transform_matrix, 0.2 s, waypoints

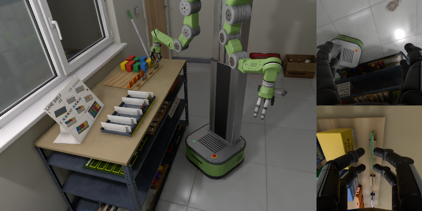R 129 -644 81, 7 -11 -99, -48 87 -13, 15, tips 19 -15 147, 18 15 147, -18 15 147, -18 -16 147. L 211 527 168, 0 0 -100, 97 26 0, 126, tips 18 74 147, 18 -74 147, -18 -74 147, -18 74 147. Base. Camera 1222 1086 957, -43 -71 -56, -81 58 -10
right matrix: -0.876 -0.477 0.073 0.129 -0.482 0.869 -0.113 -0.644 -0.010 -0.135 -0.991 0.081; gripper: 0.015; thumb: 0.019 -0.015 0.147; index: 0.018 0.015 0.147; middle: -0.018 0.015 0.147; ring: -0.018 -0.016 0.147
left matrix: -0.261 0.965 0.004 0.211 0.965 0.261 0.001 0.527 0.000 0.004 -1.000 0.168; gripper: 0.126; thumb: 0.018 0.074 0.147; index: 0.018 -0.074 0.147; middle: -0.018 -0.074 0.147; ring: -0.018 0.074 0.147
base: 0.000 0.000 0.000

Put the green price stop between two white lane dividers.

right matrix: -0.880 -0.470 0.066 0.129 -0.475 0.872 -0.120 -0.642 -0.001 -0.137 -0.991 0.065; gripper: 0.013; middle: -0.018 0.015 0.146
left matrix: -0.251 0.968 0.003 0.212 0.968 0.251 -0.002 0.527 -0.002 0.003 -1.000 0.167
base: 0.000 0.000 -0.001
